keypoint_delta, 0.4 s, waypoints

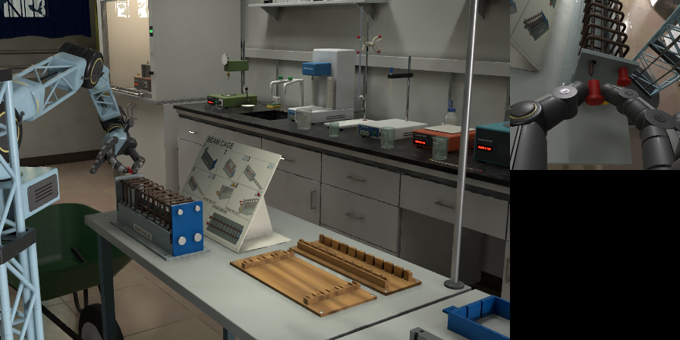R -427 473 2064, 35 51 -78, -80 -26 -53, 12, tips 0 -19 176, 30 111 168, 0 16 178, -30 111 168. Base. Camera 621, 0 23 97, 100 0 0

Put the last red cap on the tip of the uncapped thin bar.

R503518496491496493510502505t500501499i500501499m500496499r500500500 B500500500
